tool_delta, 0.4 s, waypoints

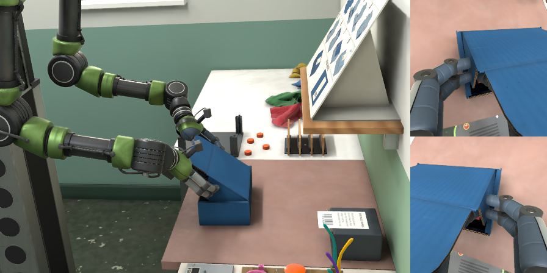R -29 665 1243, 67 71 21, 18 12 -98, 0, tips 0 0 141, 12 17 144, -12 16 145. L -11 667 1422, 62 71 -33, -37 -12 -92, 0, tips 0 -1 141, 12 -18 144, -12 -16 144. Base. Camera 776, -3 39 92, 100 7 0

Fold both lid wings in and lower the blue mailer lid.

R499499501501499500506t500496501i500504500m500504501 L498501501499499500500t500486491i500514496m500513494
